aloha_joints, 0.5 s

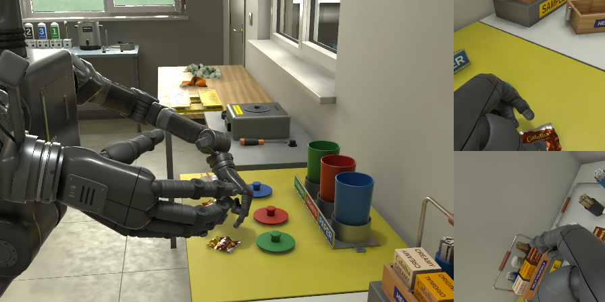R joints 1 54 56 115 -94 78 -90, 383 -469 461, 64 76 -8, 70 -63 -34, 96, tips 15 -12 123, 21 106 124, 4 106 125, -13 107 122, -28 104 102. L joints 40 56 -60 103 84 -39 15, 420 143 66, -24 -48 -84, -90 44 0, 16, tips 15 -25 125, 15 -69 125, 6 -44 74, -10 -40 66, -21 -39 60. Torso joints 342. Base. Camera 433 -979 662, -2 94 -34, 100 1 0
[0.693, 0.969, -1.052, 1.803, 1.466, -0.675, 0.262, 0.17, 0.015, -0.025, 0.125, 0.015, -0.069, 0.125, 0.006, -0.044, 0.074, -0.010, -0.040, 0.066, -0.021, -0.039, 0.060, 0.024, 0.939, 0.983, 2.005, -1.645, 1.365, -1.567, 1.00, 0.015, -0.012, 0.123, 0.021, 0.106, 0.124, 0.004, 0.106, 0.125, -0.013, 0.107, 0.122, -0.028, 0.104, 0.102, 0.342, 0.000, 0.000, 0.000]

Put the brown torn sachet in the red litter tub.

[0.663, 0.977, -1.071, 1.815, 1.465, -0.637, 0.241, 0.17, 0.015, -0.024, 0.124, 0.015, -0.069, 0.125, 0.006, -0.044, 0.074, -0.010, -0.041, 0.066, -0.022, -0.039, 0.059, 0.023, 0.937, 0.983, 2.006, -1.646, 1.365, -1.568, 1.00, 0.015, -0.012, 0.123, 0.021, 0.106, 0.124, 0.004, 0.106, 0.125, -0.013, 0.107, 0.122, -0.028, 0.104, 0.102, 0.342, 0.000, 0.000, 0.000]
